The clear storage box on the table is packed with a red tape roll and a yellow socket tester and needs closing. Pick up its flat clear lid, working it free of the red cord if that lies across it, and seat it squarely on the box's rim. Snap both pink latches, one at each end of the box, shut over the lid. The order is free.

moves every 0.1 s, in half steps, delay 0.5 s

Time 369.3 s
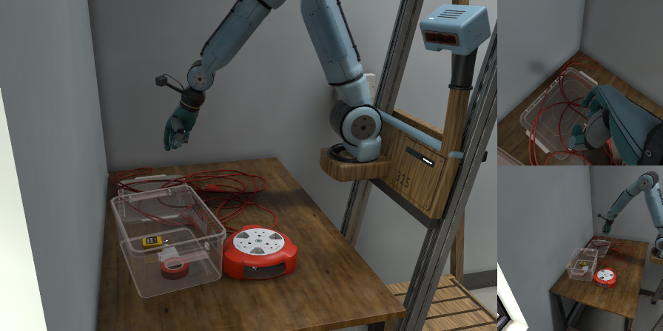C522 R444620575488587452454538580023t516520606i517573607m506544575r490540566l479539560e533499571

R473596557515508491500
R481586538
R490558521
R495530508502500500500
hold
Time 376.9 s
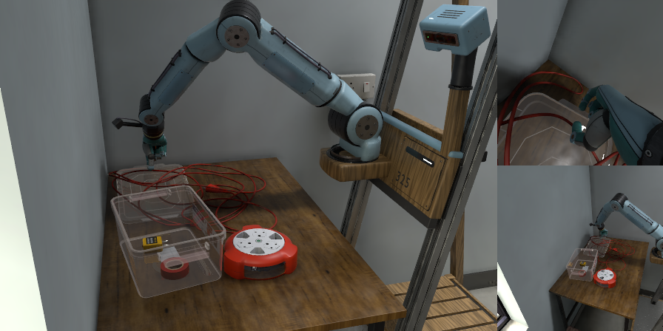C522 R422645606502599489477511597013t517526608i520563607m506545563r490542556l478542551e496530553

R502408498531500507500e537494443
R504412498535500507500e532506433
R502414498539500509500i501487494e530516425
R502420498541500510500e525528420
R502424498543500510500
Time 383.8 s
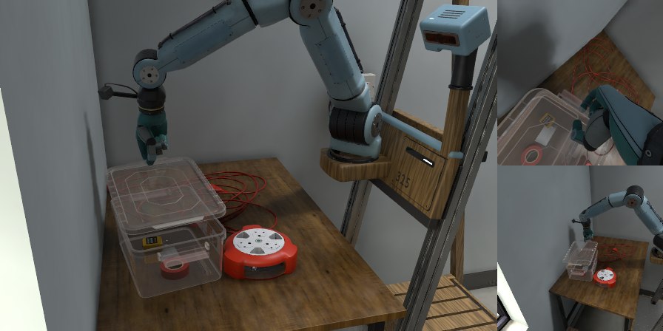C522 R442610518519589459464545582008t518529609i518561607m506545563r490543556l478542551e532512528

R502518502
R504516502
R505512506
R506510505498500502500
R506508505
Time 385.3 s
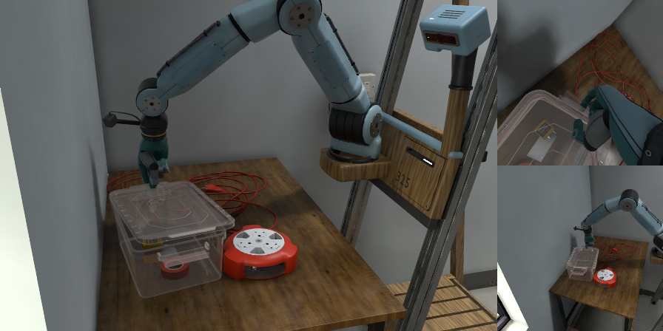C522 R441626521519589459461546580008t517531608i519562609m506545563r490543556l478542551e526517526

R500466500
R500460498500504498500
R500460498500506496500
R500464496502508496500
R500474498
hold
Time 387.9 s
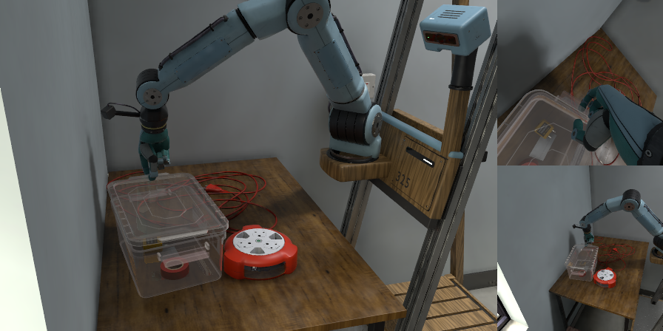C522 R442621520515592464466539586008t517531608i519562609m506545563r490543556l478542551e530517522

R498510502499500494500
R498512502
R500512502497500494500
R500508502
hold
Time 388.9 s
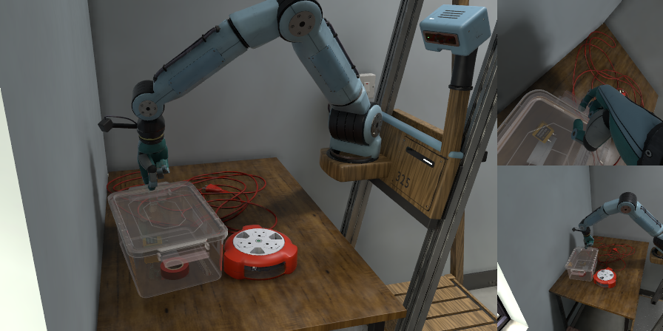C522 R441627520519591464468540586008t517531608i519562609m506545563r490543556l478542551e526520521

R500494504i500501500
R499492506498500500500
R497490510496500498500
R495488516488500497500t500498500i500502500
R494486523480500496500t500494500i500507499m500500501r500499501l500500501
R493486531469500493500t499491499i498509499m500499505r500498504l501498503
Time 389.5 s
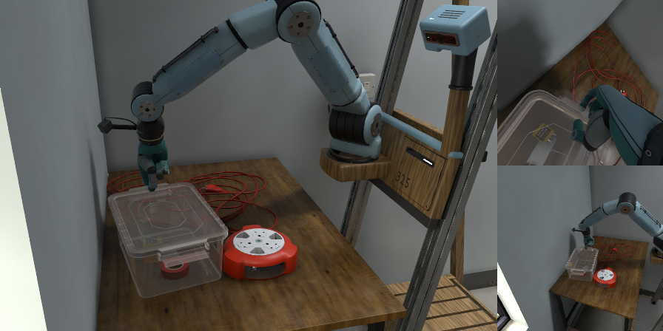C522 R441628520520591464468541585008t517530608i519562609m506545563r490543556l478542551e525520521

R491488535463498489500t500499499i498500499m500499507r500499503l500499502
R491492535461498487500t500500499i498500499m500499507r501497504l501498503
R493498531461498489500t500499499i499502499m500500505r500499505l501498503
R496510520465498491500t499494499i499507499m500500504l501498503
R501522512471500492500t500499500i500501500r500501503l501499502
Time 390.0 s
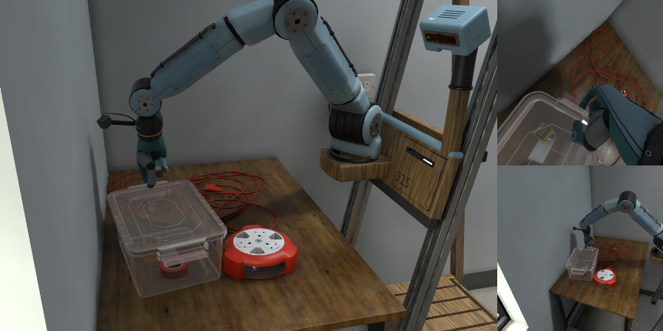C522 R440626522521589459469546583014t517527608i519566609m506545563r490543556l478542551e524519525

R504528504482500496500t500497500i500502500r500500502l500500502
R506526497t499495501i499505500r500500502
Rt498491505i498509504
Rt499490511i499509509l500500501
R502500500t500492511i500506510
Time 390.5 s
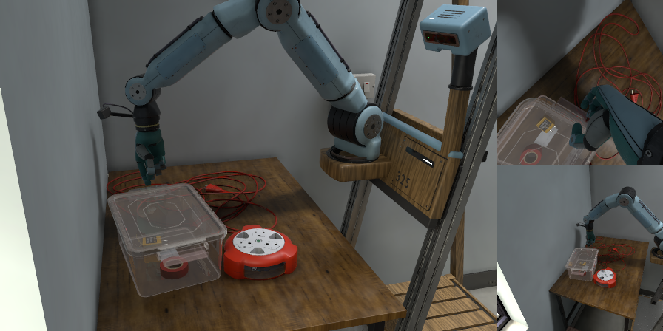C522 R439625528528573437472569567022t516521606i517572607m506544573r490540563l479539556e516516540

Rt500497505i500505507
Rt499499501
Rt500499500
R504500496
R505502490
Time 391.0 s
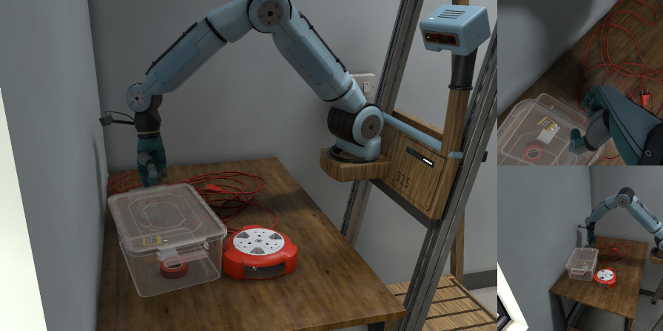C522 R439629527529567432474574561038t515510615i515583615m506544574r490540566l478538559e512518543

R508504481
R512502477
R512496479
R509490485
R504484496
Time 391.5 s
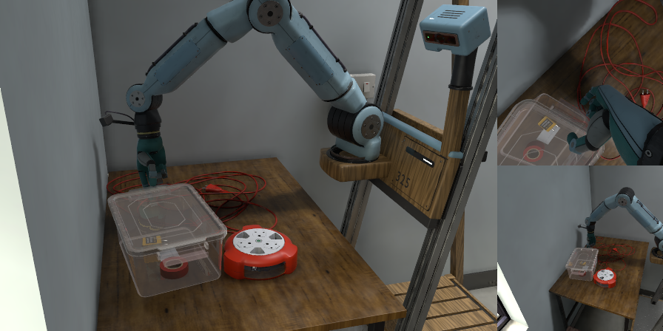C522 R439630527529567432474574561043t515507618i515587620m506544574r490540566l478538559e512518543

R500478504
R499474508
R499472508
R499472506
R500472504
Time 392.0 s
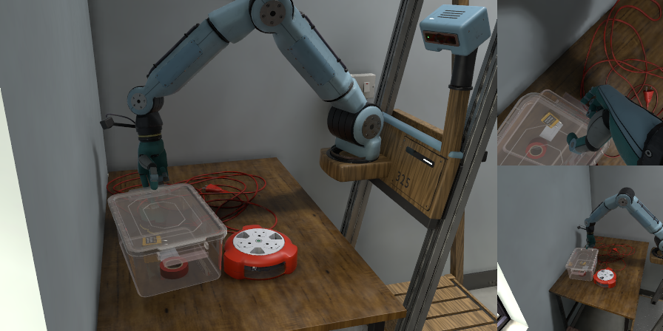C522 R441630523529567432474574561043t515507618i515587620m506544574r490540566l478538559e513518542

R502476500
R504478498
R504484496
R504486496
R504490496
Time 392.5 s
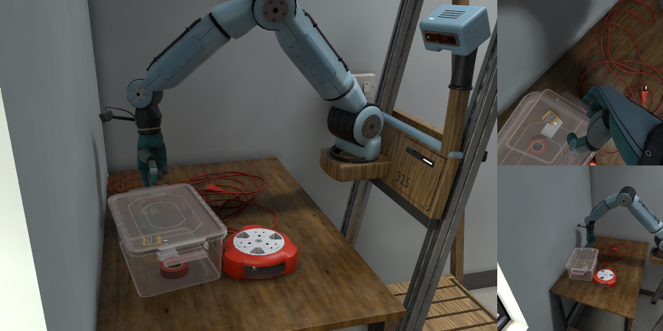C522 R440625524529567432474574562043t515507618i515587620m506544574r490540566l478538559e515516543

hold
hold
hold
R499494508506500503500
R495492516512500505500i500499500
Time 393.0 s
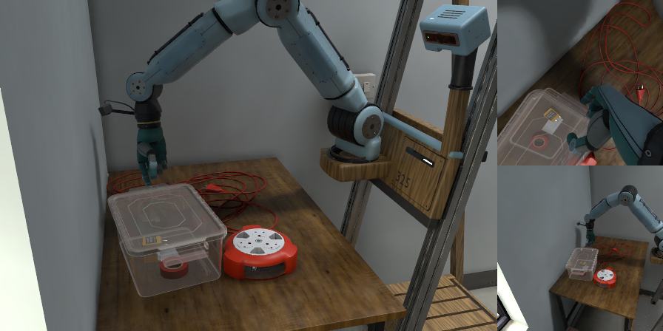C522 R441621524529567432474574562043t515507618i515587620m506544574r490540566l478538559e517515543

R493494517523500510500
R495498514531500513500t500501500i500499500
R499502506540498517500t500501499i500499499
R500504504542500518500t500502497i500498497
R500508500544500520500t500504498i500498500
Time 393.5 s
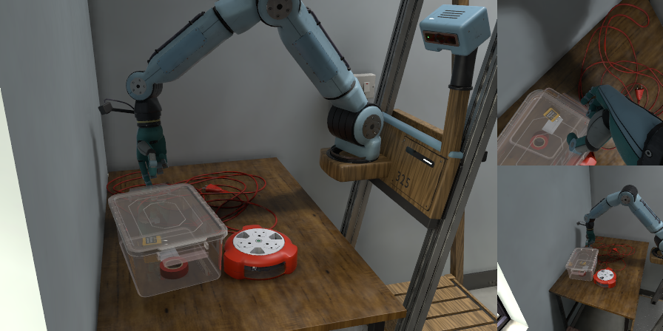C522 R440621525528569434473572564043t515507618i515587620m506544574r490540566l478538559e517514543

R502510498544500520500t500510499i501490499m500500498r500500498l501501499e541522414
R504512496544500518500t500502496i500498495m500500501r500500501l501501501
R505512494542500518500t500501493i500499492m500500501r500500501l500500501
R505510492535500515500t500499493i500501492l500500501
R507510489527500512500t500501500i500498500
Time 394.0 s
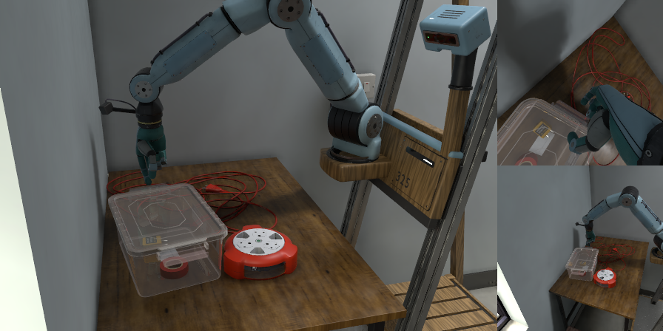C522 R439622527520587454466550580039t515510616i515584618m506544574r490540566l478538559e524515532

R509510487517500509500t500509499i501490498m500500498r500500498l500500498
R511510485510500505500t500501497i500499497m499500500r500500499l501500500
R511512483t500503499i500497498m500500499r500500499l500500499
R511514483t501497498i500504499m500500501r500500501l500500501
R507514487i500503499
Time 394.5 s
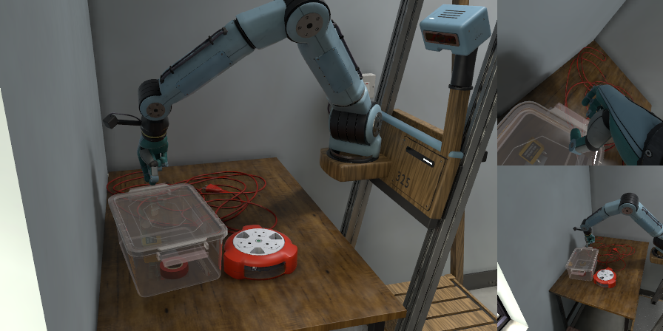C522 R439625527510597478462524589032t515514609i516580610m506544574r490540566l479539560e530520518

R505512494
hold
R502502500
Rt500499500
Rt500503499i500496500
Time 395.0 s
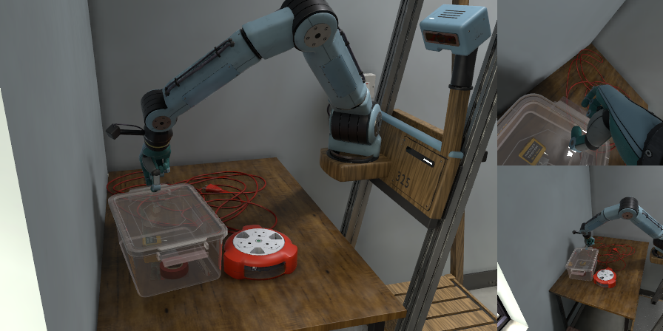C522 R441629524507599485461517591028t516517607i516577608m506544574r490540566l479539559e533524511

Rt501507499i501493500
Rt501510500i501490501
Rt501510500i501490500
Rt500503499i501496498m500500499r500500499l500500499
Rt501511496i502489494m500500497r500500497l500500498
Rt502520493i504482490l501500497
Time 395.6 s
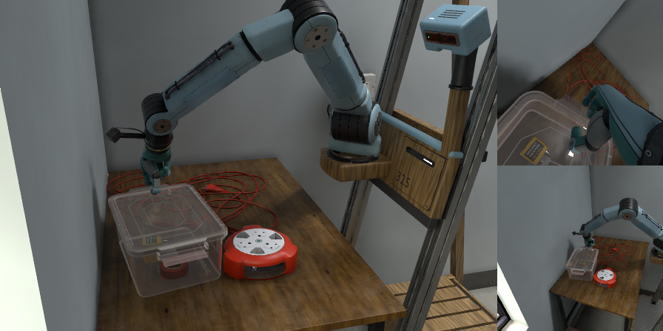C522 R441630523507599484461517590025t516519606i516575607m506544574r490540566l479539560e533525510

Rt502522492i504480490m500500497r500500497l501501497
Rt502523491i503480491m500500497r500500497
Rt502524490m500500497r500500497l501501498
Rt503524490m500500497r500500497l500500498
Rm500500497r500500497l500500498
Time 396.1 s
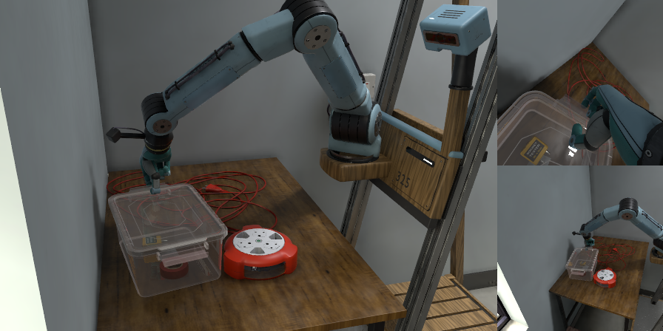C522 R441630523507599484461517590020t517522606i517570607m506544572r490540564l478539558e533525510

Rm500500497r500501497l500500498
Rm500500497l500501498
Rl500501498
Rm500501498r500501499
Rl500501499
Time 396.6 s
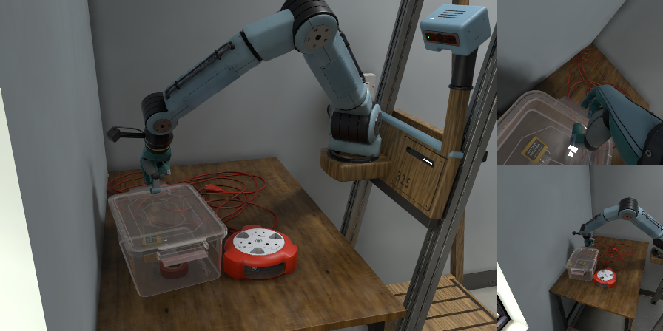C522 R441629523507599484461517590018t516523607i517569607m506544567r490540560l479540554e533524510

Rr499501499
Rr499501499
Rr499501499
Rt503524489
Rr500501500
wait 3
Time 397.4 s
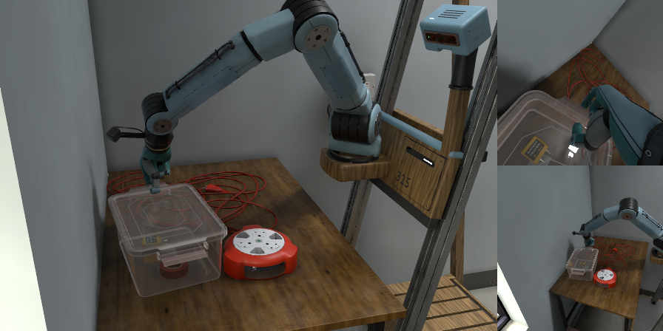C522 R441629523507599484461517590018t517523607i517569607m506545563r489542556l478542551e533524510

hold
hold
hold
hold
hold
hold
hold
hold
hold
hold
hold
Ri503480491
hold
hold
hold
hold
hold
hold
hold
hold
Rt504524488
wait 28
Ri504480492
Rt502518492i502485495
Rt500505498i500495499
R502498500t499500500i499500500
R504486500500498502500t500499500
R505470494504496504500t500498500i500501500
R511446483509492509500i500501500
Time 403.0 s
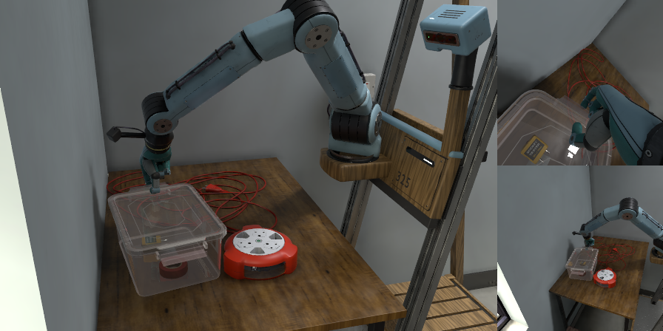C522 R441629523507599485461517590018t518524607i518569607m506545563r490543556l478542551e533524510

R517430468513488515500t500498500i500501500
R528430449520482520500t499496500i499504500m500500501r500500501l500500501
R536440431524478524500t499493501i499508501m500499505r500498503l501498503
R541454418526476526500t498491506i498510506m500498507r500497504l501497504
R545462412527474528500t499490511i499509510m500499507r500498507l500499504
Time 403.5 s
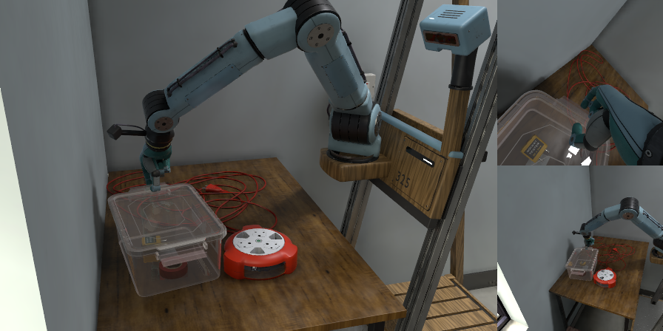C522 R441625522505599487459514590021t517522607i517571608m506545563r490543556l478542551e536523510

R546470410527474528500t499492510i499507510m500500506l500499503
R548472409527474528500t499496506r500500504
R548476407527476528500t499499502r500500502l501500502
R548478407528476528500t501500500m500500501r500500502l501500502
R548482407528476528500
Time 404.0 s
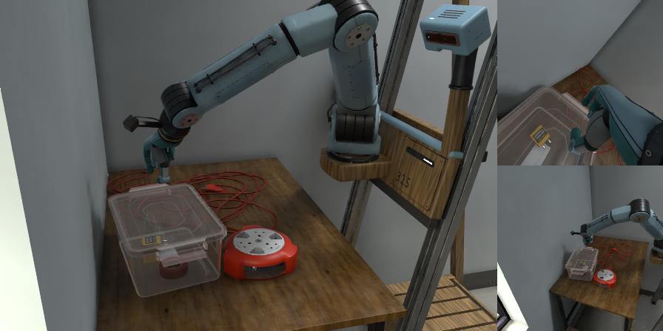C522 R447614509489599503445492583036t515511613i515583614m506543570r490540561l478539555e556523501

R548484409528474528500l500500502
R548486409527474528500
R548486409527474528500
R548488409527474528500t499500500
R548492409527476528500
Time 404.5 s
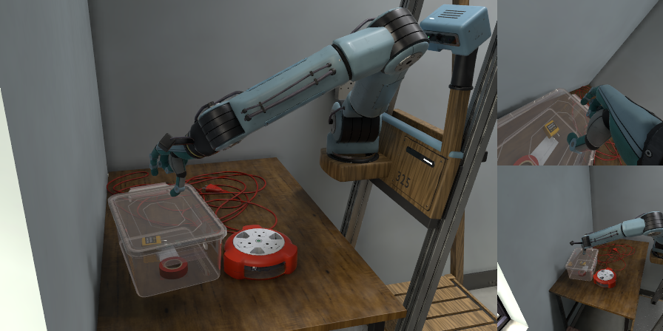C522 R455609492470594517436467569042t515508619i515586620m506543574r490540566l479539558e574532491

R549498411527476530500e576590477
R547504416525476530500e571596480
R545520420523476530500
R542536430521480528500
R536546447516484525500
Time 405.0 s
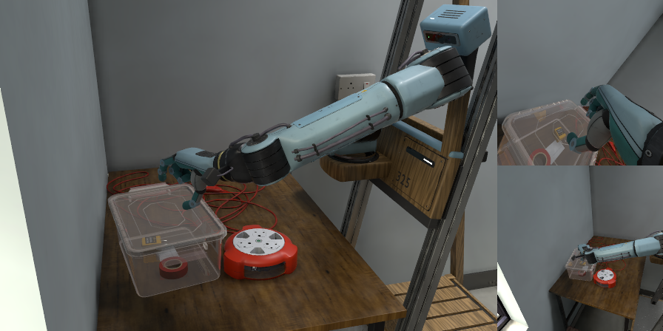C522 R464606473448581527433442547042t515507619i515586620m506543574r490540566l478539560e594548482

R525546464510490519500
R513532483
R505516494
hold
hold
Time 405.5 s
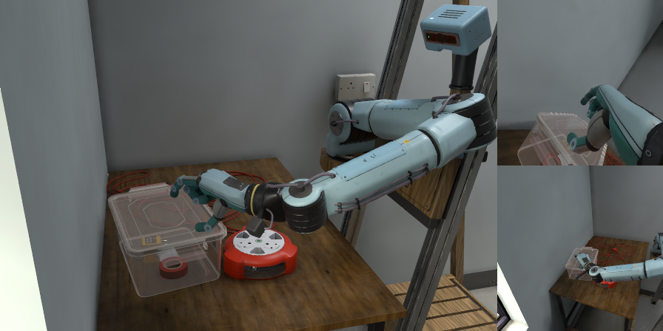C522 R474610454427562529443421524042t515507619i515586620m506543574r490540566l478539560e610574477

hold
R502518502502498502500
R502540502502498504500
R502562504503498506500
R501566506503500506500
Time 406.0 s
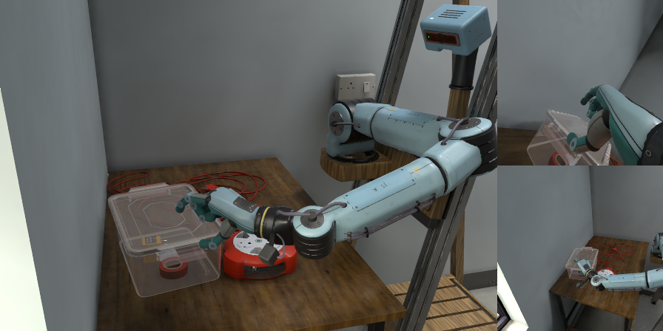C522 R475614452424558529446418521042t515507619i515586620m506543574r490540566l478539560e612581476

R497562512
R494550519500500502500
R490532527
R488514529
R490498525
R493488517
